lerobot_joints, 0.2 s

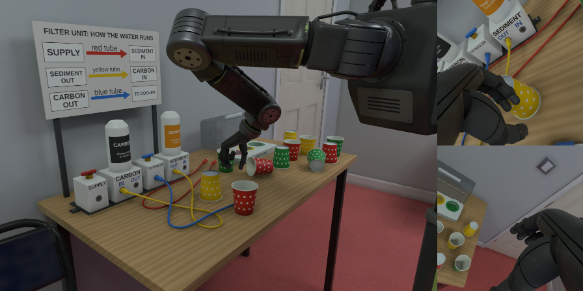R joints 24 136 2 103 133 -69 11, 380 -378 573, 0 0 -100, 100 0 0, 81, tips 13 -10 103, 18 89 104, 3 90 105, -11 90 102, -24 88 86. L joints 100 50 -136 133 37 -79 132, 408 231 110, -3 -3 -100, -83 -56 4, 24, tips 12 -21 105, 20 -57 106, 5 -58 106, -8 -34 56, -18 -32 50. Torso joints 727. Base. Camera -306 743 418, 81 -52 -27, -54 -84 1
{"right_j1.pos": 23.7, "right_j2.pos": 135.7, "right_j3.pos": 2.3, "right_j4.pos": 102.8, "right_j5.pos": 132.6, "right_j6.pos": -69.4, "right_j7.pos": 11.3, "right_grip.pos": 100, "right_thumb_x.pos": 12.5, "right_thumb_y.pos": -10.4, "right_thumb_z.pos": 103.3, "right_index_x.pos": 17.7, "right_index_y.pos": 89.0, "right_index_z.pos": 104.3, "right_middle_x.pos": 3.3, "right_middle_y.pos": 89.6, "right_middle_z.pos": 105.3, "right_ring_x.pos": -10.5, "right_ring_y.pos": 89.9, "right_ring_z.pos": 102.2, "right_little_x.pos": -23.7, "right_little_y.pos": 87.8, "right_little_z.pos": 85.8, "left_j1.pos": 100.5, "left_j2.pos": 49.8, "left_j3.pos": -136.2, "left_j4.pos": 132.7, "left_j5.pos": 36.9, "left_j6.pos": -78.8, "left_j7.pos": 132.4, "left_grip.pos": 30, "left_thumb_x.pos": 12.3, "left_thumb_y.pos": -20.7, "left_thumb_z.pos": 104.5, "left_index_x.pos": 20.1, "left_index_y.pos": -57.4, "left_index_z.pos": 105.7, "left_middle_x.pos": 5.0, "left_middle_y.pos": -57.7, "left_middle_z.pos": 105.6, "left_ring_x.pos": -8.1, "left_ring_y.pos": -34.0, "left_ring_z.pos": 55.8, "left_little_x.pos": -17.6, "left_little_y.pos": -32.5, "left_little_z.pos": 49.9, "t1.pos": 726.6, "forward.pos": 0.0, "left.pos": 0.0, "turn_left.pos": 0.0}

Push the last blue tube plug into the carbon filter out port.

{"right_j1.pos": 23.7, "right_j2.pos": 135.4, "right_j3.pos": 2.3, "right_j4.pos": 103.0, "right_j5.pos": 132.4, "right_j6.pos": -69.4, "right_j7.pos": 11.5, "right_grip.pos": 100, "right_thumb_x.pos": 12.5, "right_thumb_y.pos": -10.3, "right_thumb_z.pos": 103.3, "right_index_x.pos": 17.8, "right_index_y.pos": 89.0, "right_index_z.pos": 104.3, "right_middle_x.pos": 3.3, "right_middle_y.pos": 89.6, "right_middle_z.pos": 105.3, "right_ring_x.pos": -10.6, "right_ring_y.pos": 89.9, "right_ring_z.pos": 102.2, "right_little_x.pos": -23.7, "right_little_y.pos": 87.8, "right_little_z.pos": 85.8, "left_j1.pos": 93.6, "left_j2.pos": 48.8, "left_j3.pos": -140.1, "left_j4.pos": 133.6, "left_j5.pos": 19.7, "left_j6.pos": -74.7, "left_j7.pos": 128.0, "left_grip.pos": 30, "left_thumb_x.pos": 12.3, "left_thumb_y.pos": -20.2, "left_thumb_z.pos": 104.5, "left_index_x.pos": 20.1, "left_index_y.pos": -57.3, "left_index_z.pos": 105.7, "left_middle_x.pos": 5.0, "left_middle_y.pos": -58.4, "left_middle_z.pos": 105.6, "left_ring_x.pos": -8.1, "left_ring_y.pos": -34.0, "left_ring_z.pos": 55.8, "left_little_x.pos": -17.4, "left_little_y.pos": -32.5, "left_little_z.pos": 50.1, "t1.pos": 727.2, "forward.pos": 0.2, "left.pos": 0.0, "turn_left.pos": 0.0}
